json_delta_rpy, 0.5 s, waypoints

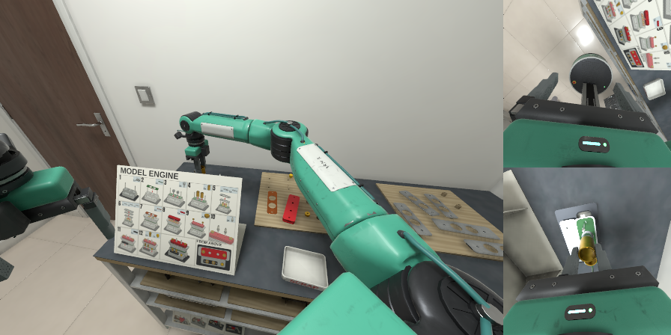R 773 -188 148, 0 1 -100, 70 -72 -1, 31. L 411 123 317, 0 0 -100, 0 -100 0, 110. Base. Head -32 33. Camera 132 -47 562, 71 -45 -55, -53 -85 0

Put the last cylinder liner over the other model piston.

{"right": {"position": {"x": -0.8, "y": -1.1, "z": -4.3}, "grip": 0.19}, "left": {"position": {"x": 0.1, "y": 0.4, "z": -0.1}}}
